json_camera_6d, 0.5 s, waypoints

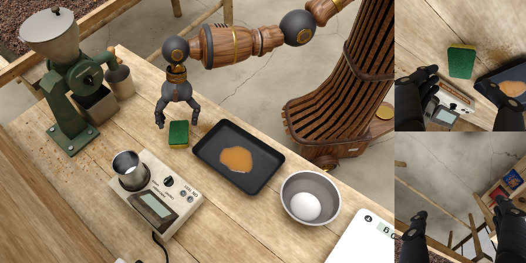R -72 -644 1262, 12 56 82, 4 82 -57, 126, tips 0 -75 145, 23 74 147, 0 74 147, -23 74 147. L -61 -35 951, -1 79 61, 100 3 -2, 84, tips 0 52 145, 23 -50 147, 0 -50 147, -23 -50 147. Camera 841, -12 -56 -82
{"right": {"position": [-0.072, -0.644, 1.262], "rotation": [0.992, -0.100, -0.073, 0.041, 0.823, -0.567], "gripper": 0.126, "thumb": [0.000, -0.075, 0.145], "index": [0.023, 0.074, 0.147], "middle": [0.000, 0.074, 0.147], "ring": [-0.023, 0.074, 0.147]}, "left": {"position": [-0.061, -0.035, 0.951], "rotation": [0.033, -0.612, 0.790, 0.999, 0.029, -0.019], "gripper": 0.084, "thumb": [0.000, 0.052, 0.145], "index": [0.023, -0.050, 0.147], "middle": [0.000, -0.050, 0.147], "ring": [-0.023, -0.050, 0.147]}}

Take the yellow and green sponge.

{"right": {"position": [-0.073, -0.644, 1.263], "rotation": [0.992, -0.102, -0.072, 0.043, 0.822, -0.567], "gripper": 0.126, "thumb": [0.000, -0.075, 0.145], "index": [0.023, 0.074, 0.147], "middle": [0.000, 0.074, 0.147], "ring": [-0.023, 0.074, 0.147]}, "left": {"position": [-0.061, 0.000, 0.993], "rotation": [0.028, -0.611, 0.791, 1.000, 0.027, -0.014], "gripper": 0.085, "thumb": [0.000, 0.052, 0.145], "index": [0.023, -0.051, 0.147], "middle": [0.000, -0.051, 0.147], "ring": [-0.023, -0.051, 0.147]}}
